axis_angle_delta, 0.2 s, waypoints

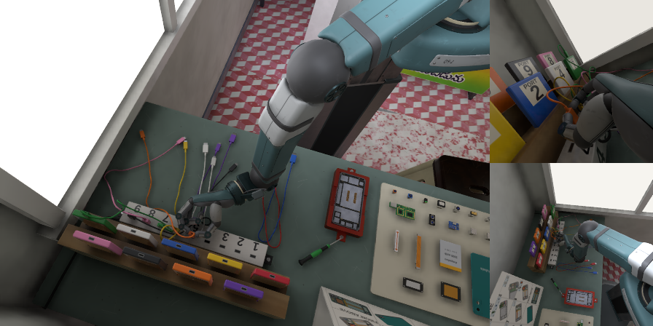R 315 -545 862, 83 -51 -23, -49 -86 15, 5, tips 19 33 107, 18 59 108, 6 46 62. Base. Camera 497 -503 1599, -43 15 -89, 18 98 7

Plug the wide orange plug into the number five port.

position: 0.0 0.1 -0.2; rotation: -0.93 0.36 0.03 1.6; gripper: 0.0; thumb: 0.0 0.9 -0.5; index: 0.2 -1.0 -0.6; middle: 0.0 0.0 0.0
base: 0.0 0.0 0.0
